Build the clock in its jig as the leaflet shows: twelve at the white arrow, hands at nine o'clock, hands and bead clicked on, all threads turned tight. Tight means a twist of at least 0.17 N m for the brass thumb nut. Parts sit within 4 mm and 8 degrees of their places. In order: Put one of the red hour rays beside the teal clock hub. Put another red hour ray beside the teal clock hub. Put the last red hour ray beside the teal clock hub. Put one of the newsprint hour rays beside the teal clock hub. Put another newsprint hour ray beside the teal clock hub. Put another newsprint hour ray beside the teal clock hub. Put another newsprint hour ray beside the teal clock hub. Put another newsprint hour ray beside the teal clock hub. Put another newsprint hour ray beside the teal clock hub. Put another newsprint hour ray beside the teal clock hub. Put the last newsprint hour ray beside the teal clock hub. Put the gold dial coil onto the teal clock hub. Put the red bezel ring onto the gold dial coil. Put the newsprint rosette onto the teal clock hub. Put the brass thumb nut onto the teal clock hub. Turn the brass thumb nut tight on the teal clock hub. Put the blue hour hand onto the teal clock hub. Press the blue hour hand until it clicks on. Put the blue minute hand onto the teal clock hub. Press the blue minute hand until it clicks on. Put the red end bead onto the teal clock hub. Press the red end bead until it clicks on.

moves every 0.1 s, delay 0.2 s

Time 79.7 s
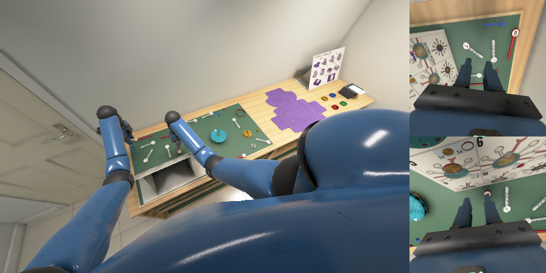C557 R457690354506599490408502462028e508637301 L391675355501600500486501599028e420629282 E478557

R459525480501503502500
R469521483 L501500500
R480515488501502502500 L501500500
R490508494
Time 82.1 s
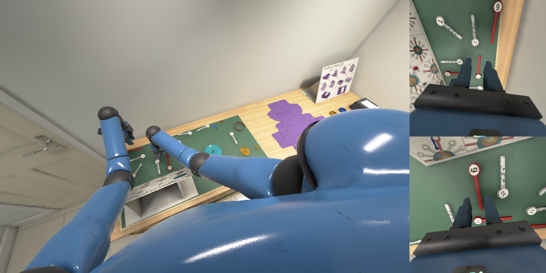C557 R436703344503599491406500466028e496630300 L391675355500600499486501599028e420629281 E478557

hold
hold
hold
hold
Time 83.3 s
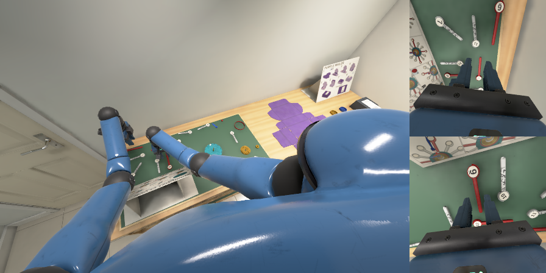C557 R436703344504600491406500466028e496631301 L391675355500600500486500599028e420629282 E478557

L500499499
R500500499
hold
E501500
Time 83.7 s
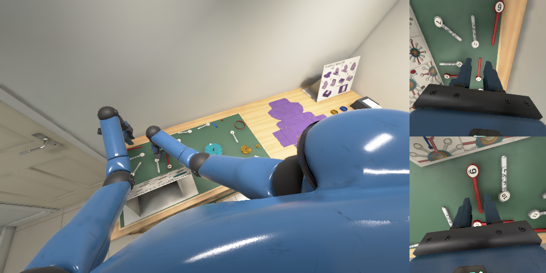C557 R436703344504600491406500466028e496631301 L391675355500600500486500599028e420629282 E478557

E516504
E542509
E569515
E580518
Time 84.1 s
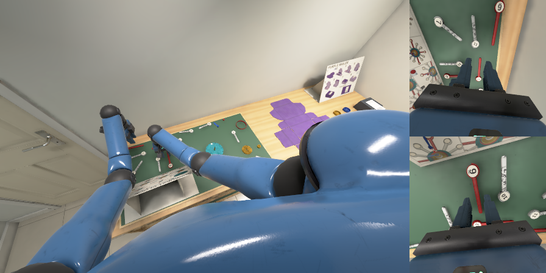C558 R440703346503600491405500469028e498630301 L396675359500600500490500599028e422629285 E480557

E569515
hold
hold
hold
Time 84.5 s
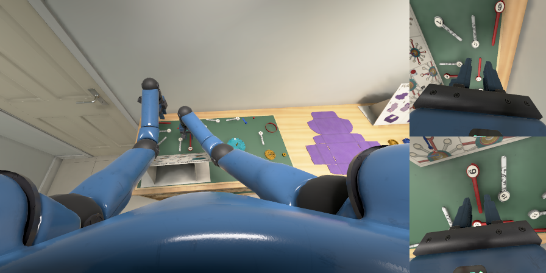C562 R477701360500600490400500500028e519629299 L439673385500600500520500598028e441628307 E498561

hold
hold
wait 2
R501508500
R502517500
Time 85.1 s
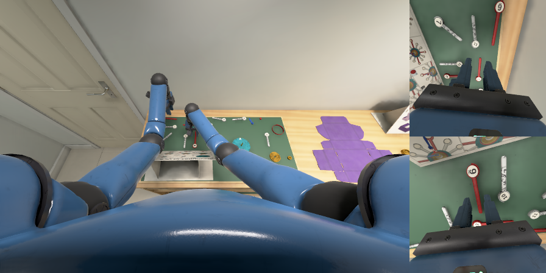C562 R482701361500600490400500504028e522629298 L445673388500600500524500597028e444628309 E500562

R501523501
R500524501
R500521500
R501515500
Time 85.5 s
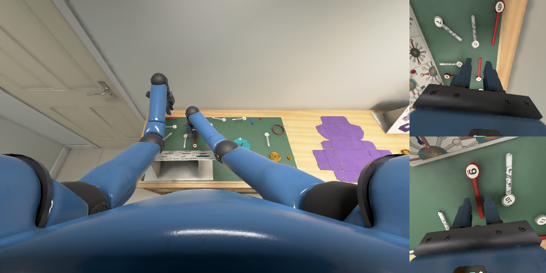C562 R483709361500599490400500504028e521627300 L445673388500600500524500597028e444628309 E500562

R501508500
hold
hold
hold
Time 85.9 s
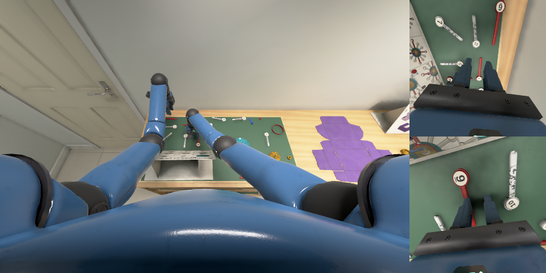C562 R483713362500600491400501504028e519623305 L445673388500600500524500597028e444628310 E500562

R500499500
R501490500
R502481501
R504480500
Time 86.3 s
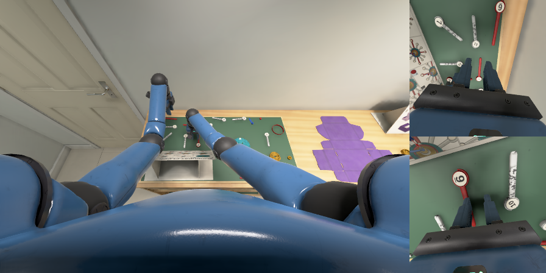C562 R483712361501600490400501504028e519624302 L445673388500600500524500597028e445628309 E500562

R507485501
R511490502
R512495503
R510499503
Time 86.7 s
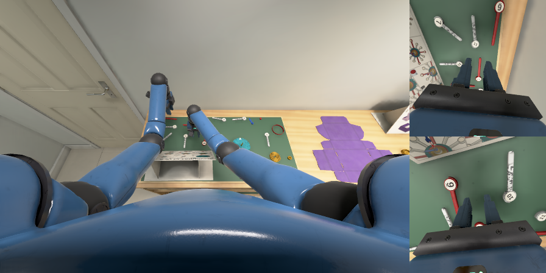C562 R486704362500600490400500504028e523629299 L445673388500600500524500597028e444628309 E500562

R505505502
R502509500
R500507500
R500502500
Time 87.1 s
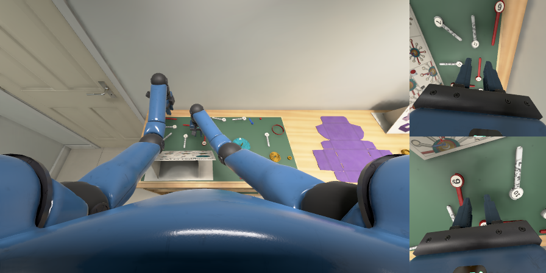C562 R489706362500599490400500504028e525630298 L445673387500600500524500597028e444628309 E500562

hold
hold
R508497503501502500500
R516493506502503500500
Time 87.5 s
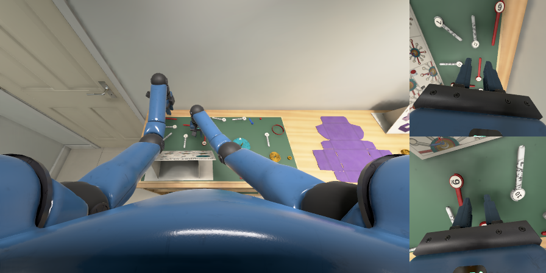C562 R489707363500600490400500504028e524629299 L445673388500600500524500597028e445628309 E500562

R518491506502504500500
R516491504502504500500
R517493504502504500500
R517497504502504500500
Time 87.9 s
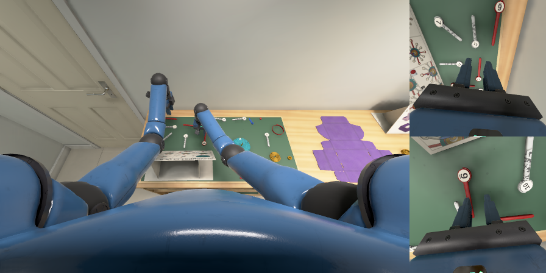C562 R495704365499600493400500509028e528632297 L445673388500600500524500597028e444628309 E500562

R511505503
R504512501
R500509499
hold
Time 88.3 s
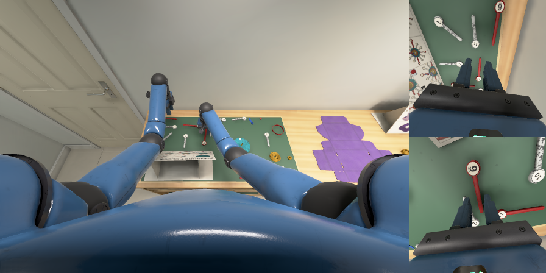C562 R501705366499600495401500513028e531634296 L445673388500600500524500597028e444628309 E500562

hold
hold
R500500500
R500502500
R500511500
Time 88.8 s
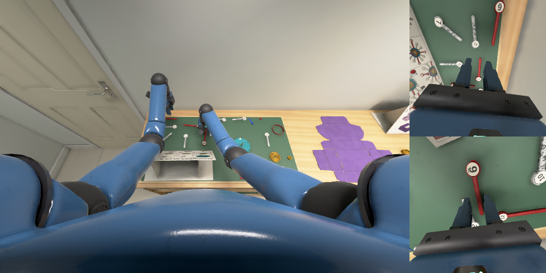C562 R501706366499600495401500513028e531634296 L445673388500600500524500597028e444628309 E500562

R499520500500499500500
R499522500
R500518500
R500511500
